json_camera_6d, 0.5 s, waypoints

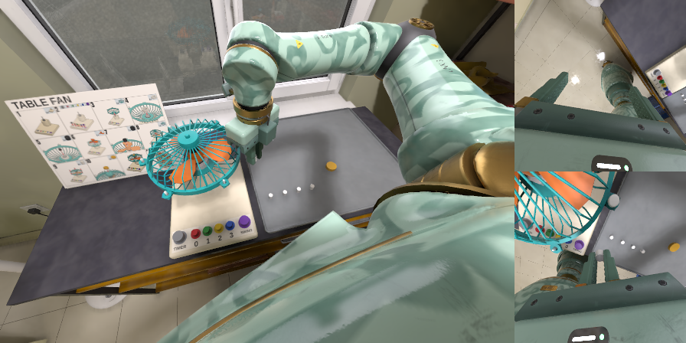R -7 -37 418, 0 58 82, 63 -64 45, 13. L -474 191 73, 0 58 82, 64 -63 44, 110. Base. Head -34 55. Camera 556, 0 -58 -82
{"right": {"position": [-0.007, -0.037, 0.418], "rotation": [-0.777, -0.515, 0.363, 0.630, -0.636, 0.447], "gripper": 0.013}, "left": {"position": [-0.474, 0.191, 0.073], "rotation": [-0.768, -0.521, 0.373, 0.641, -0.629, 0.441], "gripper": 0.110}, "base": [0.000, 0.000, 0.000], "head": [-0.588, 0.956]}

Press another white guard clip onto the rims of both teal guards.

{"right": {"position": [-0.076, -0.007, 0.371], "rotation": [-0.696, -0.589, 0.410, 0.718, -0.566, 0.406], "gripper": 0.000}, "left": {"position": [-0.474, 0.190, 0.073], "rotation": [-0.767, -0.520, 0.375, 0.641, -0.631, 0.437], "gripper": 0.110}, "base": [0.000, 0.000, 0.000], "head": [-0.576, 0.956]}
